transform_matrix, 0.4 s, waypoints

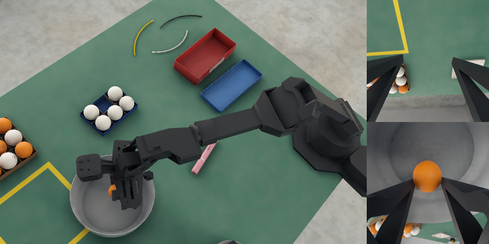R 293 107 863, 12 26 -96, -86 51 3, 35. L 395 439 965, 4 0 -100, 4 100 0, 66. Camera 50 303 1764, 27 -43 -86, -65 -74 16
right matrix: -0.493 -0.862 0.122 0.293 -0.821 0.507 0.263 0.107 -0.289 0.029 -0.957 0.863; gripper: 0.035
left matrix: -0.999 0.038 0.038 0.395 0.038 0.999 -0.003 0.439 -0.038 -0.002 -0.999 0.965; gripper: 0.066

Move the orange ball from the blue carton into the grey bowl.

right matrix: -0.485 -0.866 0.120 0.295 -0.830 0.500 0.247 0.115 -0.274 0.020 -0.961 0.834; gripper: 0.034
